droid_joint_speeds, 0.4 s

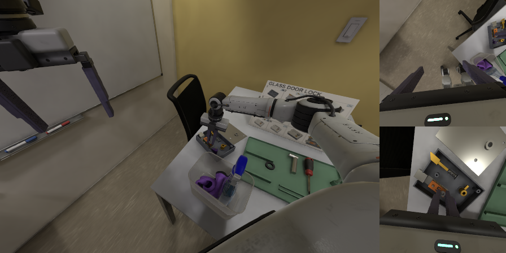R joints 73 47 -88 76 -99 77 80, 529 -324 50, 0 0 -100, -76 -65 0, 16. L joints 128 25 -105 83 -57 97 -125, 465 121 407, 0 0 -100, 0 -100 0, 128. Torso joints 372. Base. Head -23 43. Camera 146 -32 596, 67 -29 -68, -39 -92 0

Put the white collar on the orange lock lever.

[-0.02, -0.01, 0.00, -0.02, -0.01, -0.03, -0.01, 0.76, 0.00, 0.00, 0.00, -0.01, 0.00, 0.00, 0.00, 0.00, 0.000, 0.000, 0.000, 0.000, 0.00, 0.00]
